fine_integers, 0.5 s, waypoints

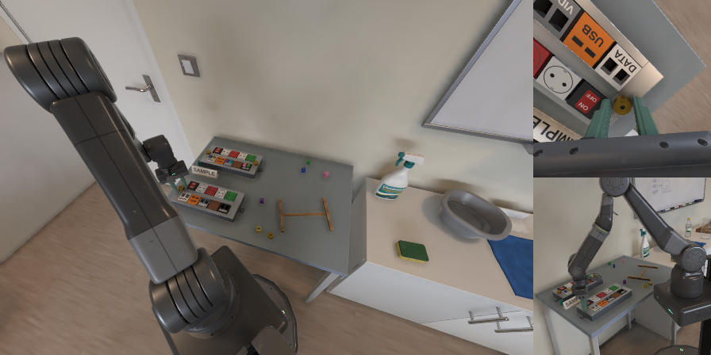R 523 -138 57, 0 0 -100, 22 97 0, 30. Base. Head -43 50. Camera -112 -54 737, 47 -44 -76, -69 -73 0
52300,-13828,5698,-3556,-31210,-51,2984,0,0,0,-7571,8695

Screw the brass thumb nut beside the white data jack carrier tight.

52312,-13851,5715,13275,-28430,-78,2984,-12,-4,0,-7563,8694
